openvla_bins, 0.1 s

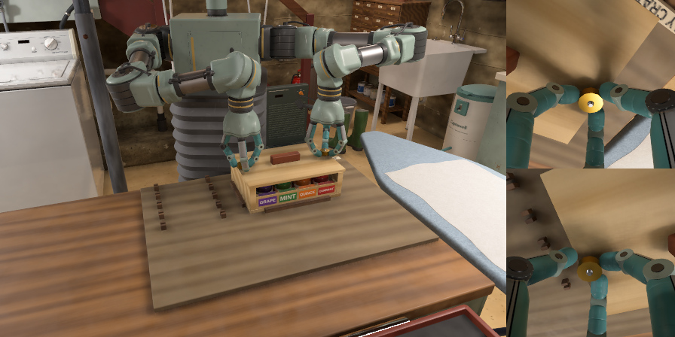R -27 -10 956, 1 88 48, 87 23 -44, 25, tips 0 -24 147, 15 10 144, -9 16 143. L 196 -49 1019, 1 88 47, 21 -46 86, 23, tips 0 19 145, 14 -14 145, -19 -4 145. Base. Camera 549, -1 -88 -47

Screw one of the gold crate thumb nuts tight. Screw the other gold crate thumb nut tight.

128 122 125 128 128 128 115 128 122 128 136 132 128 118 131 128 128 123 125 128 127 127 115 128 137 128 137 124 128 121 123 128 128 128 128
